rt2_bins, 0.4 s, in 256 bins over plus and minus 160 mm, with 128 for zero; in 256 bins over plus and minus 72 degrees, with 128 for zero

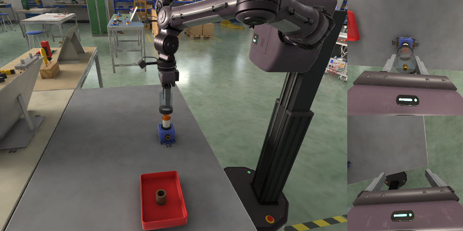R 553 -269 1125, 0 0 -100, 0 -100 0, 110. L 531 190 1042, 0 0 -100, 15 -99 0, 50. Camera 523 923 1400, -3 -86 -51, -100 2 2

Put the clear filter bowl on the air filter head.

0 128 128 128 128 128 128 0 128 126 119 129 128 143 161
